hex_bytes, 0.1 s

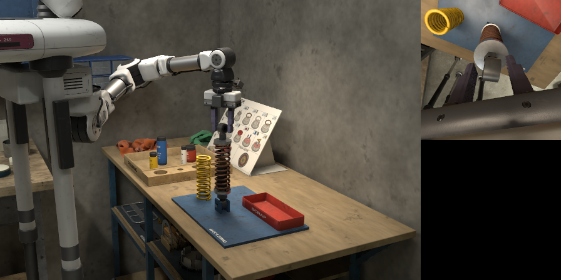R 40 377 1561, 1 100 0, 89 0 -46, 43. Camera 675, 0 26 97, 100 0 0

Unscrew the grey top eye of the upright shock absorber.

8017FF7FC7FF808AA99BA
